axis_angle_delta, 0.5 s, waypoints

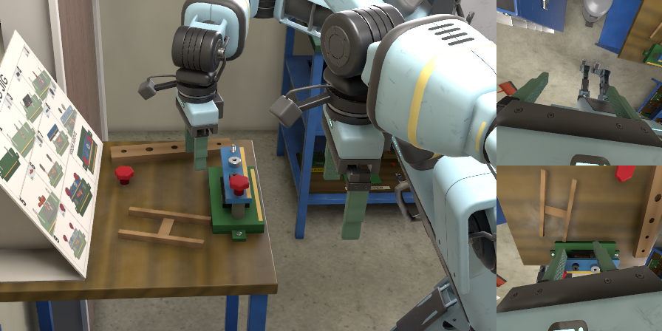R 447 -193 125, 1 0 -100, 24 -97 0, 51. L 285 230 335, 0 0 -100, 0 -100 0, 110. Base. Camera 486 960 876, -10 -83 -56, -100 9 5

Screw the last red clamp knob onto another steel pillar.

right position: 6.8 -4.5 -1.6; rotation: 0.00 0.00 1.00 49.8
left position: 0.0 0.0 0.0
